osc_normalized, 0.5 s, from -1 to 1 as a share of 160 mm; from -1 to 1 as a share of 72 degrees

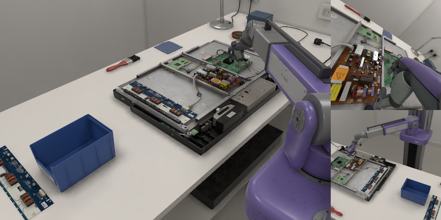R 611 -472 930, -6 2 -100, 90 -44 -6, 21, tips 16 20 106, 17 77 105, 6 36 87, -9 31 78, -19 32 71. Camera -45 626 1596, 57 -56 -59, -71 -70 -2

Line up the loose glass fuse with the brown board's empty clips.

[-0.068, 0.039, -0.121, 0.002, -0.010, 0.062, 0.54, 0.000, 0.000, 0.000, 0.000, 0.000, 0.000, 0.000, 0.000, 0.000, 0.000, 0.000, 0.000, 0.000, 0.000, 0.000]
